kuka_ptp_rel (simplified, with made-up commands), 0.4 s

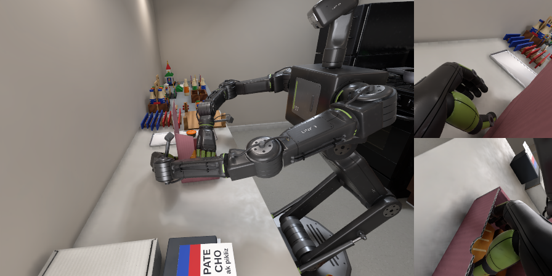R joints 79 29 -88 95 89 -51 -35, 482 9 865, 20 0 -98, -6 100 -1, 91, tips 15 -5 125, 21 100 126, 4 101 126, -13 101 122, -27 96 107. L joints 70 10 -73 29 139 -57 -16, 629 -25 888, -41 -77 -48, -88 47 0, 36, tips 15 -22 124, 21 -73 125, 4 -72 126, -13 -73 121, -28 -74 109. Torso joints 375. Base. Camera 518 688 1312, -6 -90 -44, -99 9 -5

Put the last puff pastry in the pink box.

R: PTP_REL {A1 1.80, A2 0.15, A3 1.29, A4 0.75, A5 1.22, A6 -2.01, A7 0.87}
R: GRIP(93.4)
R: SET_index({index_x 0.0, index_y 1.1, index_z 0.1})
R: SET_little({little_x -0.7, little_y 2.5, little_z -1.2})
L: PTP_REL {A1 -0.01, A2 0.03, A3 0.00, A4 0.05, A5 0.00, A6 0.02, A7 0.02}
L: GRIP(36.2)
